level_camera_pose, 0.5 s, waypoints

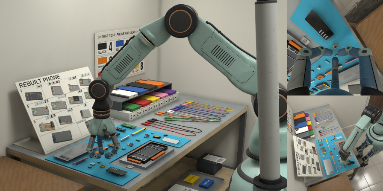R -138 571 1271, 0 100 0, -97 0 24, 16, tips 0 -16 133, 14 8 133, -14 8 132. Base. Camera 614, 0 26 96, 100 -1 0
R466643568500600500403500524016t500500500i500500500m500500500 B500500500

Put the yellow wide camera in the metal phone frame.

R466652568500600500403500524017
